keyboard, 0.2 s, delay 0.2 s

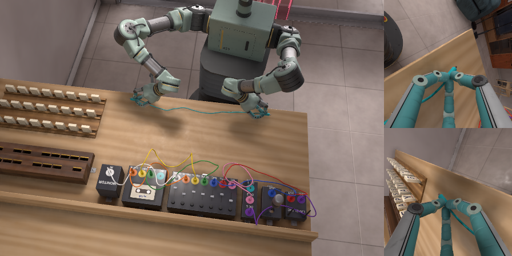R -237 1465 990, -68 72 14, 67 69 -26, 5, tips 0 -16 147, 7 -1 143, -8 0 143. L 350 1470 922, 68 73 -8, 73 -68 -2, 3, tips 0 14 146, 7 -1 142, -7 -1 142. Base. Camera 1511, 1 87 50, 100 -1 0

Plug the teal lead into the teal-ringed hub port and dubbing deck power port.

R> d13 r14 s32 k9 e8 l3 x3 L> a6 r14 s32 k4 q6 j8 x3
